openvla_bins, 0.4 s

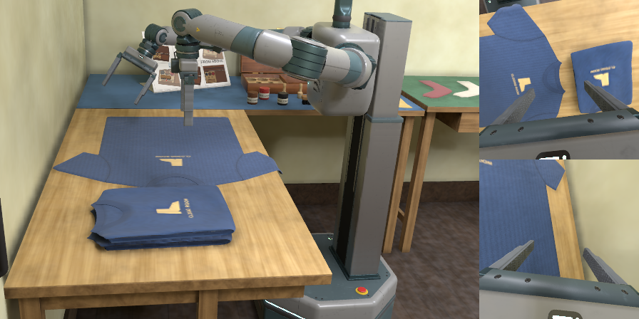R -449 -255 2116, -51 86 -8, -86 -51 -3, 128. L -152 -130 1604, -5 93 37, 15 37 -91, 128. Base. Camera 710, 5 -93 -37

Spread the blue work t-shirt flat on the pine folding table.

148 113 163 174 129 86 255 128 128 128 128 128 128 255 128 128 128
